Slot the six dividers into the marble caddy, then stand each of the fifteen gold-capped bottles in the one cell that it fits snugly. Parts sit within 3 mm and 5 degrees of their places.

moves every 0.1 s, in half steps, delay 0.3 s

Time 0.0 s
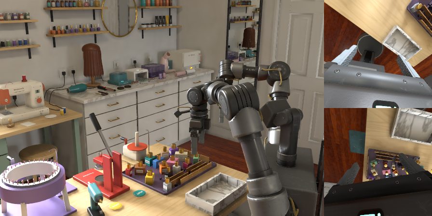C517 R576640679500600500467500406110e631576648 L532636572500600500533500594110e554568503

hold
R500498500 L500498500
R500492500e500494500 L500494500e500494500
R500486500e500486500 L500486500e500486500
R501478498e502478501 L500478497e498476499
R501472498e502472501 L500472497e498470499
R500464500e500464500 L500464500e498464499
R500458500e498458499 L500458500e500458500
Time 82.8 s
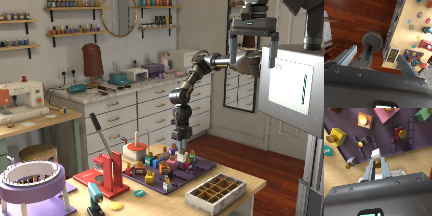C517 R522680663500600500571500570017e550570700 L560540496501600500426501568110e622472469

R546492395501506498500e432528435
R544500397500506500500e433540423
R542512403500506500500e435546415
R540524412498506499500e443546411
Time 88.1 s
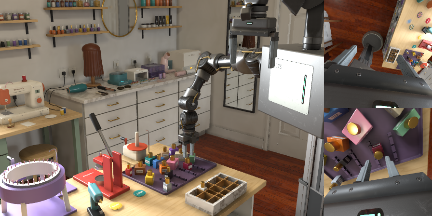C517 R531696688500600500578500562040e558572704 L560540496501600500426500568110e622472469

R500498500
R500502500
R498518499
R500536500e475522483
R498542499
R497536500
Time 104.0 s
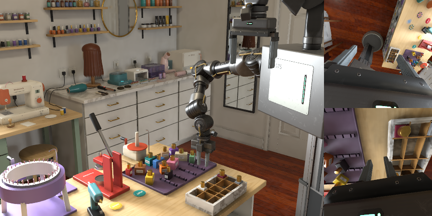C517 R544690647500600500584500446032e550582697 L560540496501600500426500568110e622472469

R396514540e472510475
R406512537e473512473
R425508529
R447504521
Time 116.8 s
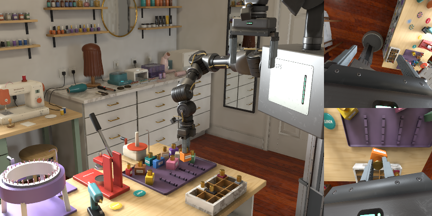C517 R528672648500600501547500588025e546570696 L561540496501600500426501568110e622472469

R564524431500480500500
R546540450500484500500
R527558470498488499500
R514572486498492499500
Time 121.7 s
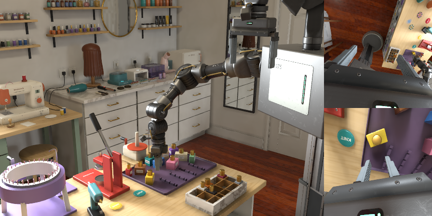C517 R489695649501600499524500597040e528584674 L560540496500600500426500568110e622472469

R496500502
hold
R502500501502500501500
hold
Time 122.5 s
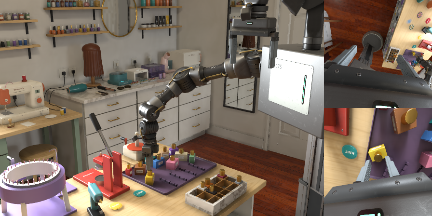C517 R480696653500600500524500597040e525586668 L560540496501600500426500568110e622472469

R500538500
R502526501
R500512500
hold
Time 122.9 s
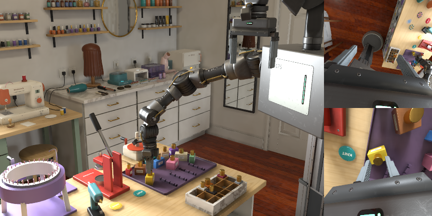C517 R480702653500600500525500597040e524590665 L560540496501600500426500568110e622472469

hold
R500500500500500500460
R500500500
hold
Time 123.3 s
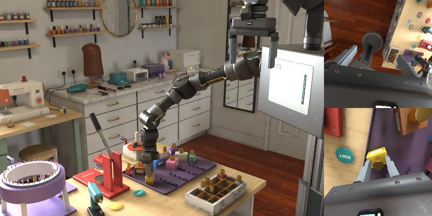C517 R480705653500600500524500597040e524593663 L560540496501600500426500568110e622472469

hold
R500496500
R500478500
R501452498e500460528
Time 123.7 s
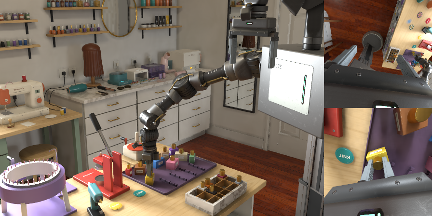C517 R480705653500600500524500597025e524593663 L560540496501600500426500568110e622472469

R507428495500506500500e505442542
R516414487500510500500e508438547
R533414472500514500500
R551422459500518500500
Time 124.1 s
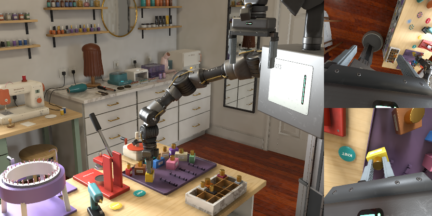C517 R480699653500600500525500597025e524590665 L560540496501600500426501568110e622472469

R567436446498522499500
R577448436498522499500
R582456430498522499500
R583464428500522497500
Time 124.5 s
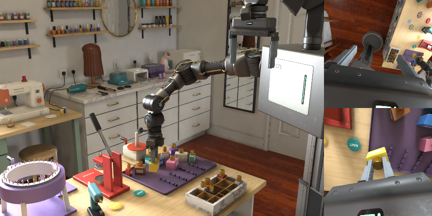C517 R488683647499600501535500594025e527578676 L560540496501600500426501568110e622472469

R583470428500522497500
R587474426501522498500e484498482
R587480426500522500500
R587486426498522499500
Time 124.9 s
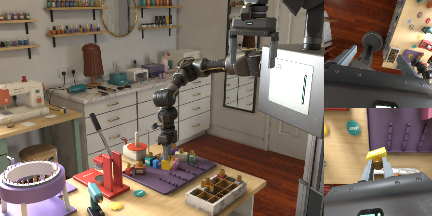C517 R505674633499600500550500587025e530575680 L560540496501600500426501568110e622472469

R586496428500524497500
R581508431501524498500e460518432
R565526445500522500500e467522432
R547540461500518500500e480530448
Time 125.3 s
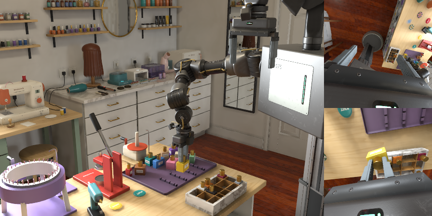C517 R522671618499600500563501578025e526577674 L560540496501600500426501568110e622472469

R528560479498512499500e500544472
R513572490498508499500
R504566498
R502550501e516538503
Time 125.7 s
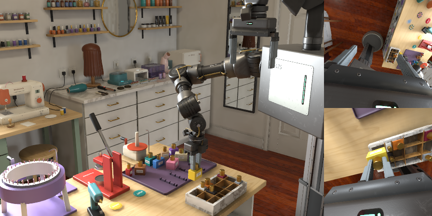C517 R534677607500600501573500568025e520582662 L560540496501600500426500568110e622472469

R500526500
R500508500
hold
hold
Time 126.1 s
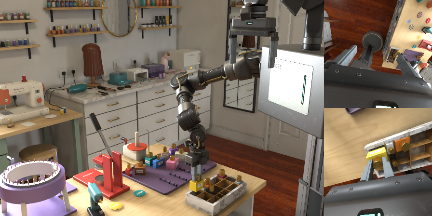C517 R535689607500600500575500566025e522591660 L560540496501600500426501568110e622472469

hold
R500508503
R502518501
R502526501
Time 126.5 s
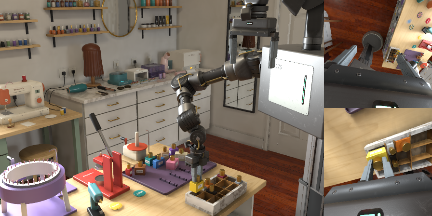C517 R535690607500600500575500566025e523592660 L560540496501600500426500568110e622472469

R501530498
R500536500
R500538500
R500534500
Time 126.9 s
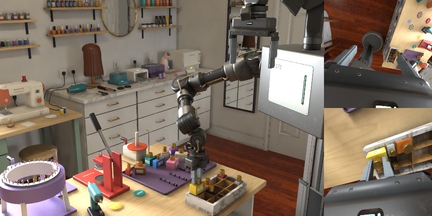C517 R535694607500600500575500566025e523594660 L560540496501600500426500568110e622472469

R500526500
hold
R500504500
hold
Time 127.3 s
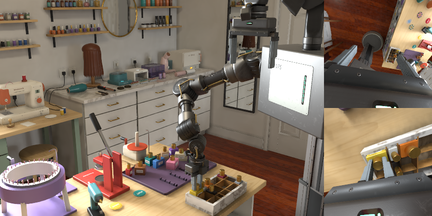C517 R535701607500600500575500566025e525599659 L560540496501600500426500568110e622472469

hold
R500500500500500500510
R500500500500500500508
hold
hold
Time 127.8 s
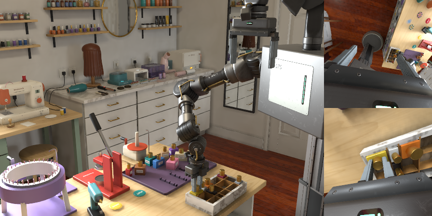C517 R535702607500600500575500566025e526600659 L560540496501600500426500568110e622472469

R500494500
R500474500
R500452500
R500436503
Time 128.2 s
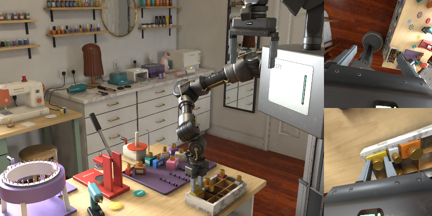C517 R535702607500600500575500566033e526600659 L560540496501600500426500568110e622472469

R501430506
R494438521
R488456544501500498507
R480474573e526458570
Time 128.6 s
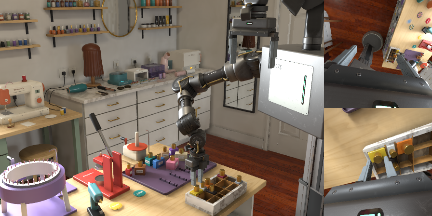C517 R535692607500600500575500566033e524595661 L560540496501600500426500568110e622472469

R475488598500500500500e544456586
R470500614
R470508617
R470514614
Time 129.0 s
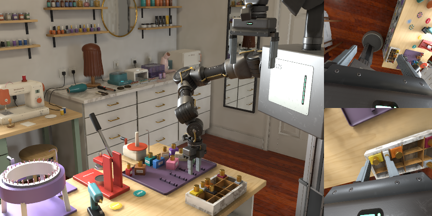C517 R532684618500600500575500566040e526587670 L560540496501600500426500568110e622472469

R470518614
R469520611
R468522613
R467524615
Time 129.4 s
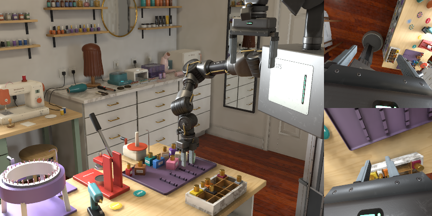C517 R526686642500600500575500566040e538580688 L561540496501600500426500568110e622472469

R470522614
R469522611
R469520611e509494508
R469518609
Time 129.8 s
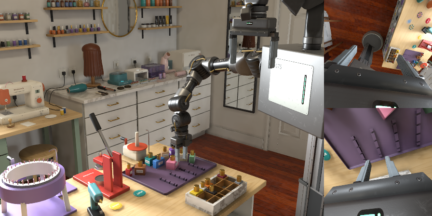C517 R520691665500600500575500566040e547576696 L560540496501600500426500568110e622472469

R471514600
R480512582
R485506557
R493502528
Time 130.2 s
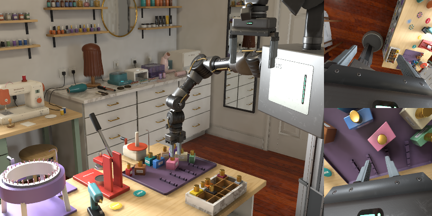C517 R513695687500600500575500566040e550575698 L560540496500600500426500568110e622472469

R498500509
hold
hold
hold
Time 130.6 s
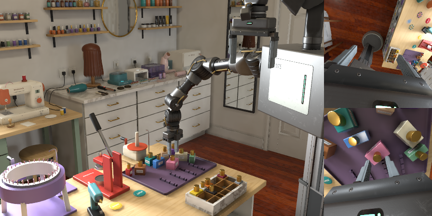C517 R511696698500600500575500566040e549577698 L560540496501600500426500568110e622472469

R498520499
R497538497
R498544496
R498536499
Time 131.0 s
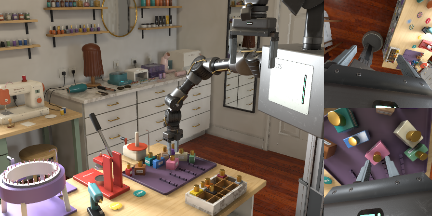C517 R511696698500600500575500566040e549577698 L560540496501600500426500568110e622472469

R501524498
R500512500
hold
hold
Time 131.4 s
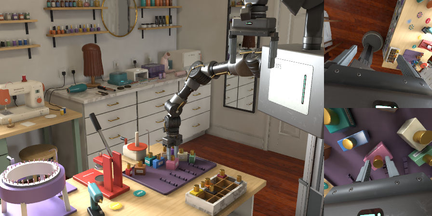C517 R510704697500600500575500566040e547583694 L560540496501600500426500568110e622472469

hold
R500500500502500501460
hold
R500500500500500500500
hold
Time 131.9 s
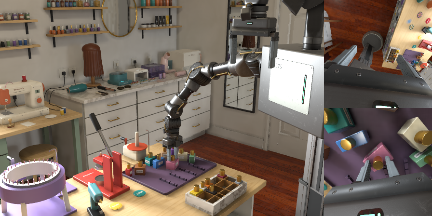C517 R510705697500600500575500566040e546584693 L561540496500600500426500568110e622472469

hold
hold
R500488500
R500468500
